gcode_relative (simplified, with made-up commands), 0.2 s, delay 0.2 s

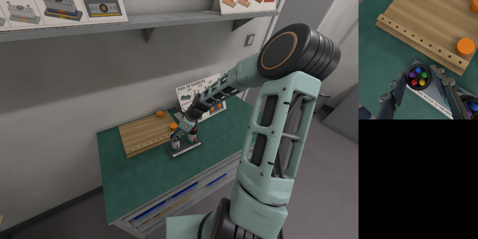R 500 113 136, 14 41 -90, 95 -32 0, 56. Base. Camera 1 128 736, 72 -5 -69, -7 -100 0

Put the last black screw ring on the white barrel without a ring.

G91 G1 X-0.6 Y1.4 Z-0.2 A0.4 B-0.2 C-16.7 S45.9
